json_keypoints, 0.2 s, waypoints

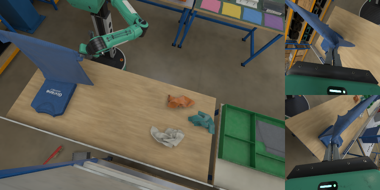R 668 -357 1323, -1 67 -74, 37 69 62, 4. L 653 283 1331, 1 -67 -74, -38 68 -62, 4. Base. Camera 1107 761 2123, -38 -4 -93, -30 95 8
{"right": {"points": [668.6, -437.4, 1411.8, 663.3, -365.0, 1315.5, 671.9, -348.7, 1330.2]}, "left": {"points": [651.6, 363.7, 1420.5, 648.7, 291.6, 1323.9, 658.0, 275.0, 1339.0]}, "base": [0.0, 0.0, 0.000]}

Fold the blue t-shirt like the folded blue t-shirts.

{"right": {"points": [668.0, -438.2, 1432.9, 662.5, -366.3, 1336.2, 671.6, -349.1, 1351.6]}, "left": {"points": [651.0, 364.3, 1441.6, 648.9, 290.8, 1346.3, 656.6, 277.1, 1358.7]}}
